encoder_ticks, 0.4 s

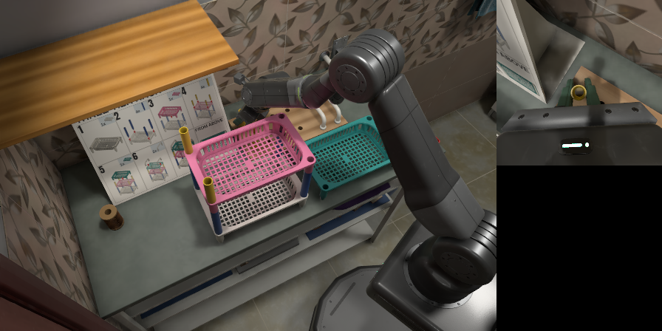R joints 1 56 69 20 25 149, 758 -42 64, 51 13 -85, 25 -97 0, 20. Torso joints 461. Camera 189 515 1000, 38 -40 -83, -74 -67 -2
2059,2688,2833,2271,2330,3741,20,461

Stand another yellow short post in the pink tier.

2059,2674,2834,2261,2343,3751,1,461
